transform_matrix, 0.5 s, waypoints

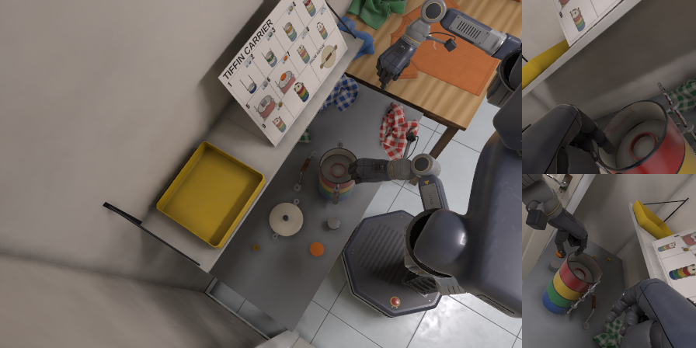R 375 -282 372, 3 13 -99, 25 96 14, 24, tips 15 20 124, 15 74 125, 6 44 74, -10 40 66, -22 39 60. L 324 -8 244, 32 12 -94, -85 -40 -34, 13, tips 15 -27 125, 15 -67 126, 7 -43 74, -10 -40 66, -21 -39 59. Base. Camera 207 446 1484, 29 -21 -93, -82 -55 -13
right matrix: -0.967 0.254 0.034 0.375 0.257 0.957 0.135 -0.282 0.002 0.139 -0.990 0.372; gripper: 0.024; thumb: 0.015 0.020 0.124; index: 0.015 0.074 0.125; middle: 0.006 0.044 0.074; ring: -0.010 0.040 0.066; little: -0.022 0.039 0.060
left matrix: 0.417 -0.849 0.323 0.324 -0.908 -0.400 0.122 -0.008 0.026 -0.345 -0.938 0.244; gripper: 0.013; thumb: 0.015 -0.027 0.125; index: 0.015 -0.067 0.126; middle: 0.007 -0.043 0.074; ring: -0.010 -0.040 0.066; little: -0.021 -0.039 0.059
base: 0.000 0.000 0.000

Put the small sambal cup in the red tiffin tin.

right gripper: 0.025; index: 0.015 0.073 0.125; little: -0.021 0.039 0.060
left matrix: 0.324 -0.905 0.274 0.322 -0.946 -0.314 0.082 0.035 0.012 -0.285 -0.958 0.291; gripper: 0.019; thumb: 0.016 -0.023 0.125; index: 0.015 -0.070 0.126; middle: 0.007 -0.044 0.074
